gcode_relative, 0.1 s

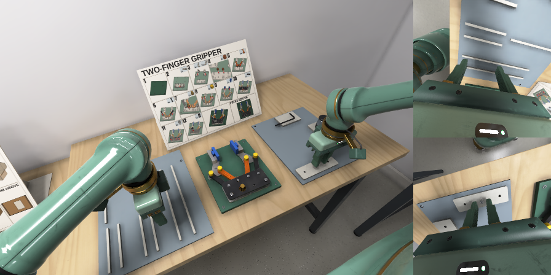R 383 -234 41, 0 1 -100, 4 100 1, 20. L 421 247 101, 0 0 -100, 100 -1 0, 64. Base. Camera 161 178 556, 67 -20 -72, -39 -92 -10

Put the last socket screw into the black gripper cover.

T1 G91 G1 X-0.1 Y-0.4 Z-0.7
